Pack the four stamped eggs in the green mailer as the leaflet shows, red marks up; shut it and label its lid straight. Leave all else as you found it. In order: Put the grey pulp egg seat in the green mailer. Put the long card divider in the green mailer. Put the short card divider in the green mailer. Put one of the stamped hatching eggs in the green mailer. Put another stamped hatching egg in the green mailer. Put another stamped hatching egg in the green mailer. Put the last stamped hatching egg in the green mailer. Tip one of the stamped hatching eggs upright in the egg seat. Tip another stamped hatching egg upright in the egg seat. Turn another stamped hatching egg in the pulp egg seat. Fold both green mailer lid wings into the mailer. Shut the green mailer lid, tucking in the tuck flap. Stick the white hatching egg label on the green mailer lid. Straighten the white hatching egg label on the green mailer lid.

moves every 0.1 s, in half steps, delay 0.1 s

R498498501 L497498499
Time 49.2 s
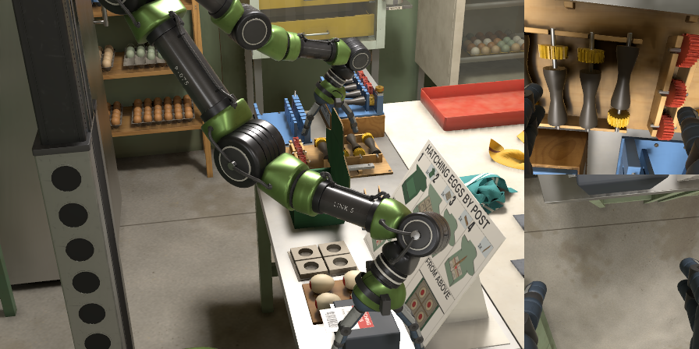C529 R545723503500600500599500515126t500425646i512574647m488574647e490650550 L539734747500600500401500485126t500575645i512426647m488426647e483644717

R498492501 L497492499e505488502
R498478501e504478498 L498478501e505474502
R496460502e502462499 L496460502e503462501
R496448500e502452499 L496448500e503450501
R496446500e504446498 L496446500e503444501
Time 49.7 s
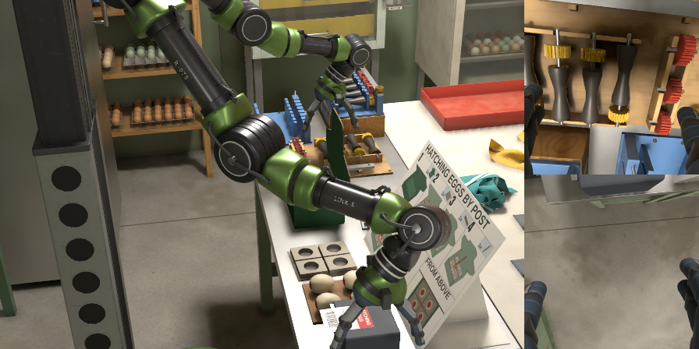C529 R545718503500600500599500515126t500425646i512574647m488574647e490648550 L539729747500600500401500485126t500575645i512426647m488426647e483642716

R496454500e505448497 L496454500e508442503
R498472501e506464499 Le509458504
hold
hold
hold
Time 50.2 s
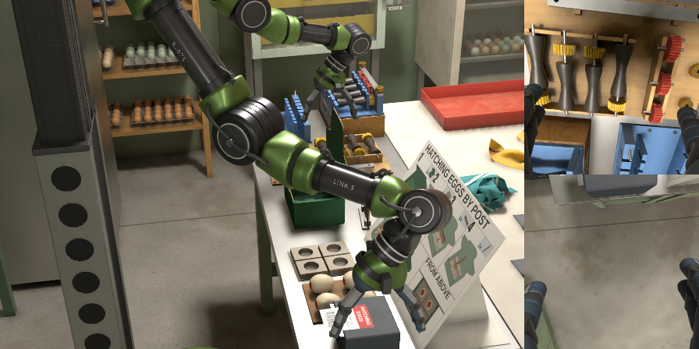C529 R545712503500600500599500515126t500425646i512574647m488574647e490639550 L539723747500600500401500485126t500575645i512426647m488426647e483633717

hold
L496496500
R496498506t500503500i500497500m500497500
R507512541505496497500t500512500i500489500m500489500
R517526583511492495500i500488500m500488500
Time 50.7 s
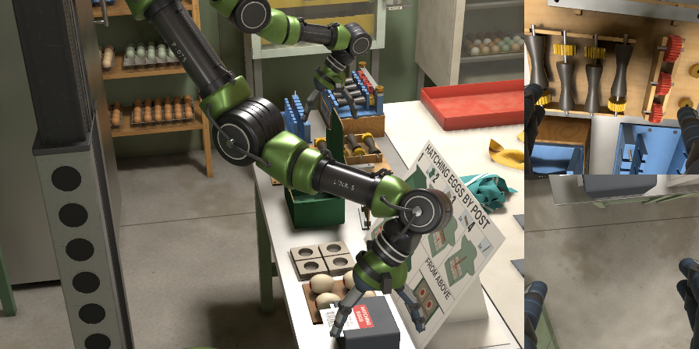C529 R545712503500600500599500515126t500427646i512571647m488571647e490639550 L539723747500600500401500485126t500575645i512426647m488426647e483634717

R524538618517490494500t500511499i500489499m500489499
R520542633518488495500t500511499i500490499m500490499
R513542637520488495500t500511500i500489500m500489500
R506540636521488496500t500512500i500488500m500488500
R499538635521490496500t500513500i500488500m500488500
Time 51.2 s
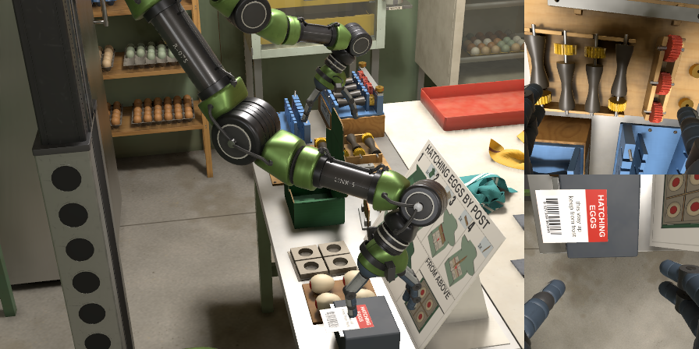C529 R550720529503599512597494523089t500446645i512553647m488553647e489643559 L539723747500600500401500485126t500575645i512426647m488426647e483634717

R493538636521490498500t500512500i500488500m500488500
R486538637520490499500t500512500i500488500m500488500
R479536636521490501500t500512500i500488500m500488500
R472534635521490501500t500512500i500488500m500488500
R467530633521490501500t500507499i500494499m500494499
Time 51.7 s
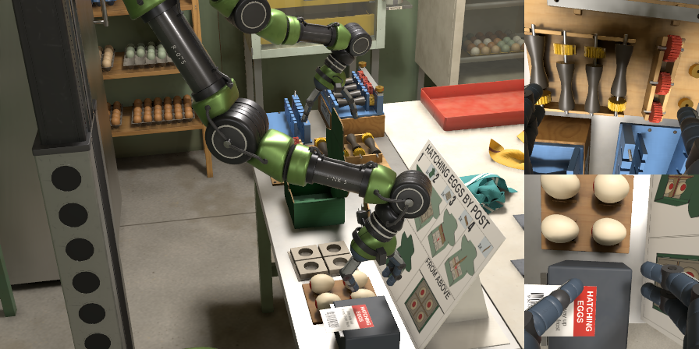C529 R548729559502596527595490529052t500465646i512535647m488535647e484648569 L539723747500600500401500485126t500575645i512426647m488426647e483634717

R460530634521490503500t500502500i500498500m500498500
R457526632521492503500t500505499i500496499m500496499
R454524631521492503500t500517495i500487497m500487497
R450522631521492503500t500502500i500499500m500499500
R447520630521490503500t500496501i500501501m500501501
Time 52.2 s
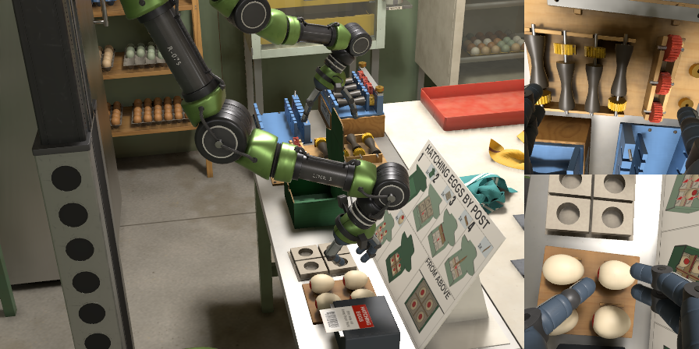C529 R540735588498591541593487534027t500479643i512524645m488524645e477652577 L539723747500600500401500485126t500575645i512426647m488426647e483634717

R444518629521490503500t500492503
R445518622521492501500
R449520611521494501500
R456528590516496501500
R465534565513496500500
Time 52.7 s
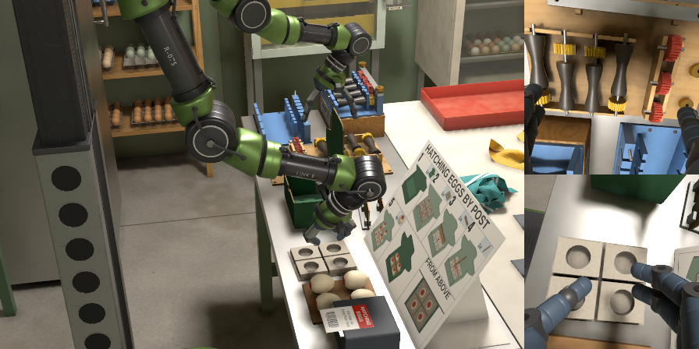C529 R529739615494584553591483537038t500472646i512527646m488527646e469655583 L539723747500600500401500485126t500575645i512426647m488426647e483634717

R479528538
hold
hold
hold
hold
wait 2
